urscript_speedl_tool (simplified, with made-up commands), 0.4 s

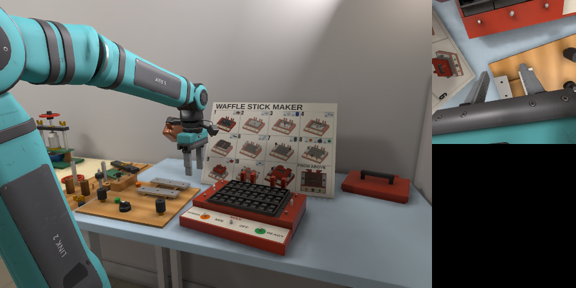R -75 280 814, 1 100 -1, -45 0 -89, 57. Camera 368, -1 24 97, 100 2 0

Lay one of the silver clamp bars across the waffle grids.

speedl(in_tool([-0.192, -0.037, 0.059, 0.01, 0.01, -0.02]), a=5)
rq_move(122)
